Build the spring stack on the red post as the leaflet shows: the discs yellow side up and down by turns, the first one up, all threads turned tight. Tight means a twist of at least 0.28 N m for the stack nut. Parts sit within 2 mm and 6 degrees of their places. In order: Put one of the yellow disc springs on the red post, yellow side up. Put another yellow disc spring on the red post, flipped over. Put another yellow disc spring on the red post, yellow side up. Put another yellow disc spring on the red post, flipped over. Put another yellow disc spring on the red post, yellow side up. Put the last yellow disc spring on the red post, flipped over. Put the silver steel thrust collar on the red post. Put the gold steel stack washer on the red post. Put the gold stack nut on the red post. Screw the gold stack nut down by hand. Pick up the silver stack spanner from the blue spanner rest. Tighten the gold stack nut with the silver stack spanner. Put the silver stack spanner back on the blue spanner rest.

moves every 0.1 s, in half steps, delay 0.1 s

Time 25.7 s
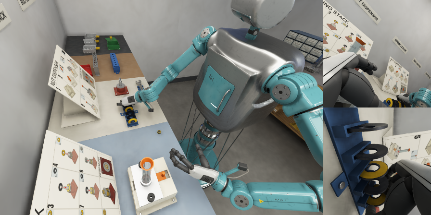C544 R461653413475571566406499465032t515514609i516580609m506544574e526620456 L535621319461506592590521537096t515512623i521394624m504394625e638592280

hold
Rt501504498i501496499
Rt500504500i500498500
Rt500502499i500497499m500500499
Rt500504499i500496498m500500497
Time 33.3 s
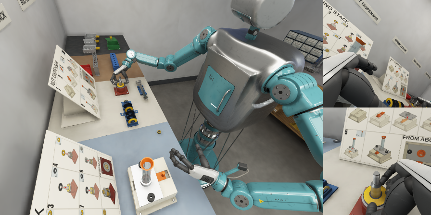C544 R445647449520578441406498465027t516518607i517577608m506545565e528616483 L535621319461506592590521537096t515512623i521394624m504394625e638592280

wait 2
Rt500502500i500497499
Rt501500500i500499500
Rt500499500i500501500
Rt499498500i500502500
Rt499497501i499503501
Rt499497502i499503502m500499504
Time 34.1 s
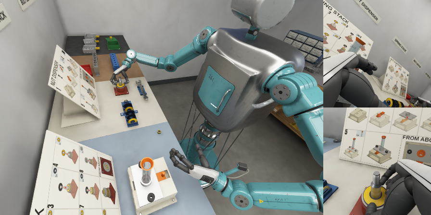C544 R445647449520578441406498465029t516517607i516577608m506545565e528616483 L535621319461506592590521537096t515512623i521394624m504394625e638592280

Rm500499507
Rm500499507
R500486500m500500505
R500460500m500500503
R500438498504500501500
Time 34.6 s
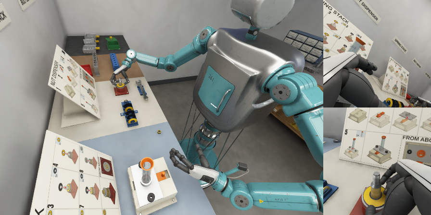C544 R445646449520578441406498465032t515514609i515580610m506543572e528616483 L535621319461506592590521537096t515512623i521394624m504394625e638592280

R504426493508500502500
R509436480515502506500
R515462465526504513500
R521488456533504516500
R522500452535502517500
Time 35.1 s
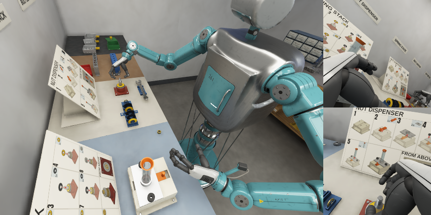C544 R446631445515585450406497466033t515514609i515580610m506543574e528615486 L535621319461506592590521537096t515512623i521394624m504394625e638592280

R520502453534504519500
R520502453534504519500
R520504453537504517500
R520504451537504517500
R520504451537504517500
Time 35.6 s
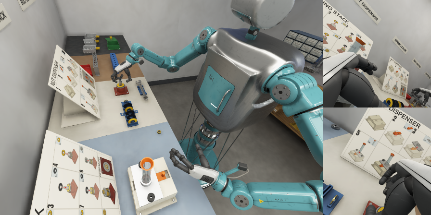C544 R451632434499598480406493468033t515514609i515580610m506543574e531618484 L535621319461506592590521537096t515512623i521394624m504394625e638592280

R520504453535504517500
R520504453535504517500
R520506453537504517500
R520506453537504517500
R520506453537504517500
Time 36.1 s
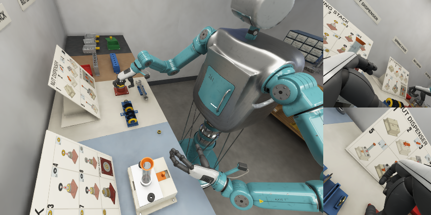C544 R456633423483598512406488468033t515514609i515580610m506543574e530620475 L535621319461506592590521537096t515512623i521394624m504394625e638592280

R520506453537504517500
R520508453537504517500
R520508453537504517500
R520510453536504519500
R519522457533504516500
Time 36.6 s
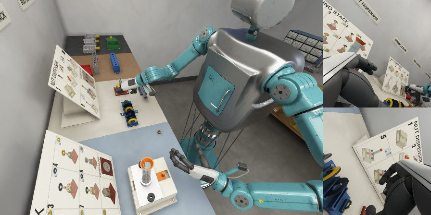C544 R461635413470585544407484467033t515514609i515580610m506543574e527621462 L535621319461506592590521537096t515512623i521394624m504394625e638592280

R515538463529502515500
R511550474520502509500
R505552489511500505500
R502540499
R502520500
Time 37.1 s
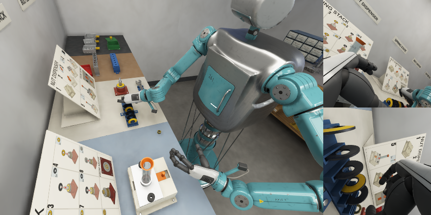C544 R464644405462569562408481465033t515514609i515580610m506543574e529622452 L535621318461506592590521537096t515512623i521394624m504394625e638592280

R500506500
hold
hold
R500514498
R499528496
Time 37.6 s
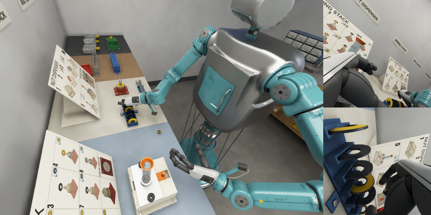C544 R464646405462569561408480465033t515514609i515580610m506543574e530623452 L535621319461506592590521537096t515512623i521394624m504394625e638592280

R499530496
R500524500
hold
hold
R500500500
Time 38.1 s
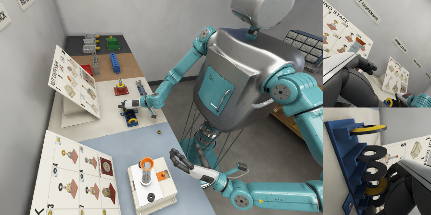C544 R464652405462569561408480465033t515514609i515580610m506543574e532624452 L535621319461506592590521537096t515512623i521394624m504394625e638592280

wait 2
Rt501505498i501495498
hold
Rt501504498
Rt500503499i500497499
Rt500501499
Rt500504499i501495498m500500497
R500496500
